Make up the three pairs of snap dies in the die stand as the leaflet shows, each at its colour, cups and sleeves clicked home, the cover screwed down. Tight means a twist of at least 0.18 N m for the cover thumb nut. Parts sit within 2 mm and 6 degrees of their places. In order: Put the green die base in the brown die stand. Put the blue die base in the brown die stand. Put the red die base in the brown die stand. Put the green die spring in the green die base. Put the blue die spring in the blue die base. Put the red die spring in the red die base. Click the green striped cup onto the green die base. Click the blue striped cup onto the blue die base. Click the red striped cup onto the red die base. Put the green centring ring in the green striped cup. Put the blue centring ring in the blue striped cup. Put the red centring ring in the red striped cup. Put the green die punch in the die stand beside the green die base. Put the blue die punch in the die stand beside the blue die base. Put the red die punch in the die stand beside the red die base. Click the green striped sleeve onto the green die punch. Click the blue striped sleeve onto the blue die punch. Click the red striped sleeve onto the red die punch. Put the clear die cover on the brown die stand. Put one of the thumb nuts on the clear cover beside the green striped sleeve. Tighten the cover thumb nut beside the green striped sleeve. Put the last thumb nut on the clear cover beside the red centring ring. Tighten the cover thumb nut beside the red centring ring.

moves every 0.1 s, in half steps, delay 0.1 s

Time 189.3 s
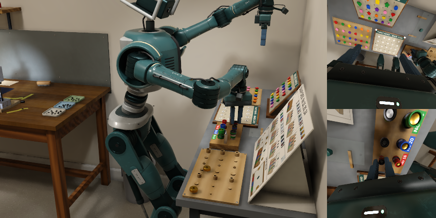C521 R577654606501600499400501490023e536600543 L615581671500600499474499404110e576560726

R500500500
hold
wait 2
R500482500500502500500
R506466500500504500500
R534464493500510500500
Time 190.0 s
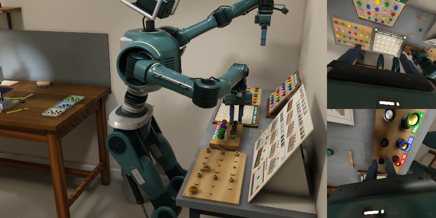C521 R577652606501600499400501491024e536600542 L615582671500600499474499404110e576560726

R564474487500516500508
R587488481500522500500
R601498478500526500500
R606510478500526500500
R606518478499526498500
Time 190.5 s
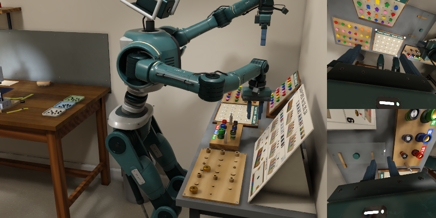C521 R597647601500600499400500510032e541596549 L615582671500600499474499404110e576560726

R591526480499524498500
R573532483501520497500
R546532490500514496500
R522530495498508496500
R508518499
